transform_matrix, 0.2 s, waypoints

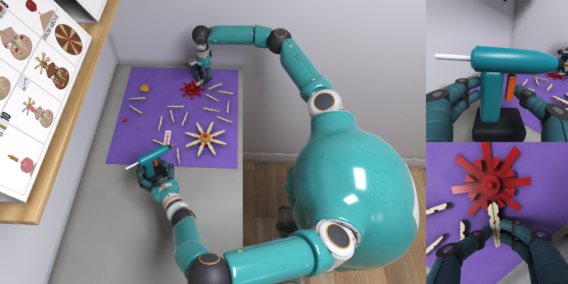R 565 -499 22, 0 -1 -100, 78 -63 1, 10, tips 0 -16 146, 12 11 147, -12 11 147. L 630 28 115, 67 -74 -8, -74 -67 -1, 46, tips 0 33 146, 12 -31 147, -12 -31 147. Base. Camera 311 537 1067, 11 -56 -82, -98 -19 -1
right matrix: 0.630 0.777 0.003 0.565 0.777 -0.630 -0.010 -0.499 -0.005 0.009 -1.000 0.022; gripper: 0.010; thumb: 0.000 -0.016 0.146; index: 0.012 0.011 0.147; middle: -0.012 0.011 0.147
left matrix: 0.045 -0.739 0.672 0.630 -0.071 -0.673 -0.736 0.028 0.996 -0.015 -0.083 0.115; gripper: 0.046; thumb: 0.000 0.033 0.146; index: 0.012 -0.031 0.147; middle: -0.012 -0.031 0.147
base: 0.000 0.000 0.000

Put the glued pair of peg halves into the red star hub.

right matrix: 0.630 0.777 0.004 0.569 0.777 -0.630 -0.010 -0.493 -0.005 0.010 -1.000 0.022; gripper: 0.000; thumb: 0.000 -0.006 0.142; index: 0.012 0.006 0.145; middle: -0.012 0.006 0.145
left matrix: 0.045 -0.740 0.672 0.630 -0.071 -0.673 -0.736 0.028 0.997 -0.015 -0.082 0.116; gripper: 0.031; thumb: 0.000 0.027 0.145; index: 0.012 -0.026 0.146; middle: -0.012 -0.027 0.146
